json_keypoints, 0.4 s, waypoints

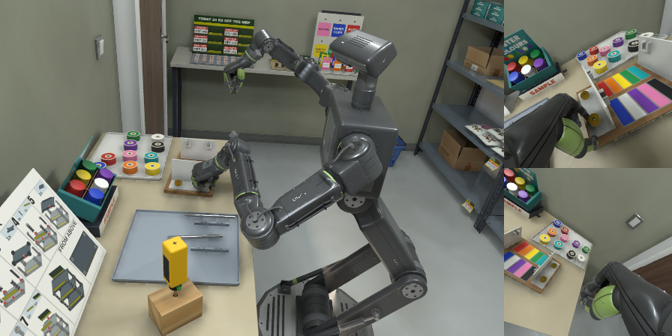R 450 -326 1120, -1 1 -100, 100 1 -1, 0, tips 14 38 123, 19 49 125, 7 44 69, -10 41 61, -21 40 55. L 491 22 890, 2 -24 -97, -100 -5 -1, 19, tips 15 -24 124, 15 -73 126, 6 -44 74, -10 -40 66, -21 -39 60. Base. Camera 303 1178 1652, 2 -87 -50, -99 -8 9
{"right": {"points": [451.1, -327.3, 1240.4, 439.7, -326.5, 1120.6, 459.7, -326.3, 1120.3], "thumb": [13.9, 37.9, 122.9], "index": [18.8, 48.8, 124.9], "middle": [6.5, 43.9, 68.6], "ring": [-9.6, 41.4, 61.0], "little": [-20.9, 39.7, 55.2]}, "left": {"points": [489.0, 50.9, 1006.2, 471.6, 20.7, 889.7, 510.6, 22.5, 890.0], "thumb": [14.6, -24.3, 124.1], "index": [14.7, -73.1, 125.7], "middle": [6.4, -43.7, 73.8], "ring": [-9.8, -40.1, 65.9], "little": [-21.2, -38.8, 59.8]}, "base": [0.0, 0.0, 0.000]}

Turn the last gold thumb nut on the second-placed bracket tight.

{"right": {"points": [450.9, -326.3, 1240.8, 439.5, -325.6, 1120.9, 459.5, -325.4, 1120.7], "thumb": [15.0, 41.7, 122.4], "index": [18.4, 50.6, 124.8], "middle": [6.5, 43.9, 68.5], "ring": [-9.7, 40.9, 61.5], "little": [-21.1, 39.6, 55.5]}, "left": {"points": [488.4, 21.0, 1005.9, 471.8, -9.0, 889.5, 508.5, -7.4, 889.6], "thumb": [14.8, -24.3, 124.1], "index": [15.4, -67.5, 124.7], "middle": [6.2, -43.8, 73.2], "little": [-21.0, -38.8, 59.9]}, "base": [-0.2, 0.0, 0.000]}
